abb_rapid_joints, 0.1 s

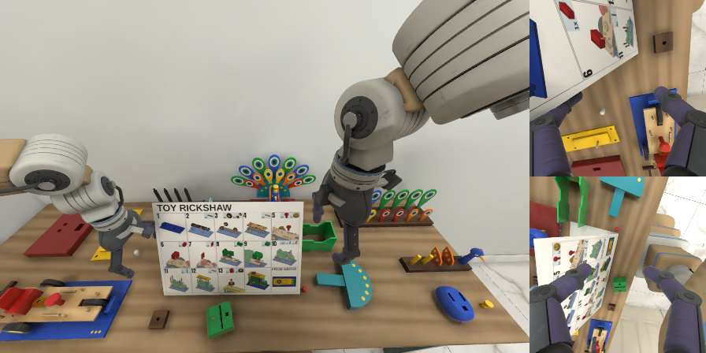R joints 136 22 -100 128 -67 37 16, 269 -149 1095, 0 0 -100, -100 -8 0, 64, tips 0 -41 146, 0 40 147. L joints 109 40 -117 111 -71 7 143, 369 289 929, 0 0 -100, -96 28 0, 90, tips 0 54 146, 0 -53 147. Torso joints 523. Base. Head -7 41. Camera 104 -9 1401, 75 -9 -66, -12 -99 0
T_ROB_R: MoveAbsJ [136.3,21.6,-100.4,128.4,-67.0,36.7,15.9], vmax, fine, tool0;
T_ROB_R: g_MoveTo 64.3;
T_ROB_R: Set_thumb [0.0,-40.6,146.0];
T_ROB_R: Set_index [0.0,40.3,146.6];
T_ROB_L: MoveAbsJ [108.6,39.8,-116.8,110.8,-70.9,7.4,142.9], vmax, fine, tool0;
T_ROB_L: g_MoveTo 89.9;
T_ROB_L: Set_thumb [0.0,53.7,145.7];
T_ROB_L: Set_index [0.0,-52.8,146.7];
Set_torso [523.0];
Set_base [0.0,0.0,0.0];
Set_head [-7.1,40.9];

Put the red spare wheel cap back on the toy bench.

T_ROB_R: g_MoveTo 64.6;
T_ROB_R: Set_thumb [0.0,-41.2,146.1];
T_ROB_R: Set_index [0.0,40.4,146.7];
T_ROB_L: MoveAbsJ [108.6,39.8,-116.8,110.8,-70.9,7.3,142.9], vmax, fine, tool0;
T_ROB_L: g_MoveTo 90.1;
T_ROB_L: Set_thumb [0.0,53.9,145.7];
T_ROB_L: Set_index [0.0,-52.6,146.6];
Set_base [-1.4,-4.8,-0.4];
